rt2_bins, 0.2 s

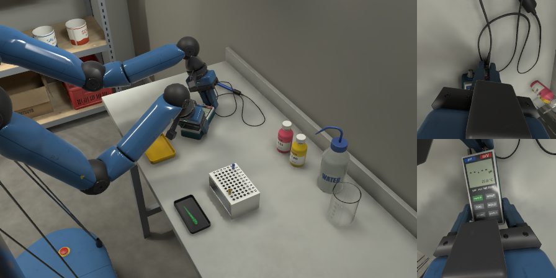R 619 -52 24, 36 33 -87, 68 -74 0, 70. L 726 27 24, 24 -26 -94, 63 -69 35, 13. Camera 188 -1046 912, 33 68 -66, 89 -46 -3

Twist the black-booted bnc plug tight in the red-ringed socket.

0 128 128 128 128 128 128 93 127 128 128 107 109 129 255
